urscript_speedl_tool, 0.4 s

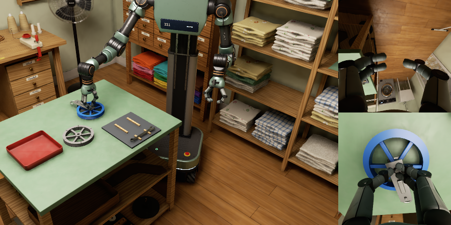R -419 1036 1588, 0 100 0, -73 1 -68, 3, tips 0 -10 145, 12 10 146, -12 9 147. L 288 950 1522, -8 93 -37, 79 -17 -59, 32, tips 0 25 129, 12 -24 131, -12 -24 130. Base. Camera 1087, 2 56 83, 100 -4 0

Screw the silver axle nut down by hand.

speedl(in_tool([0.006, 0.002, 0.001, 0.00, 0.01, 2.12]), a=5) # right
rq_move(255) # right
set_thumb([0.000, 0.003, -0.003]) # right
set_index([0.000, -0.003, -0.001]) # right
set_middle([0.000, -0.002, -0.002]) # right
speedl(in_tool([0.000, 0.000, 0.000, 0.00, 0.00, 0.00]), a=5) # left
rq_move(190) # left
set_thumb([0.000, 0.000, 0.000]) # left
set_index([0.000, 0.000, 0.000]) # left
set_middle([0.000, 0.000, 0.000]) # left
set_base([0.000, 0.000, 0.000])
